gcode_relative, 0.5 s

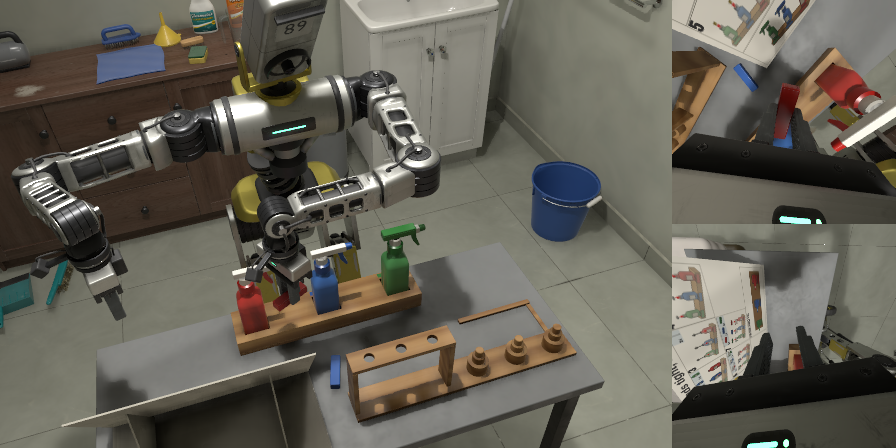R 370 -411 282, 0 1 -100, -97 -24 0, 34. L 380 -89 199, 0 0 -100, -89 -45 0, 21. Base. Camera 1187 -176 1101, -72 18 -67, 29 95 -6

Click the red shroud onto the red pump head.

T2 G91 G1 X-64.2 Y-70.4 Z49.8 A0.3 B-0.1 C-23.8 S16.6
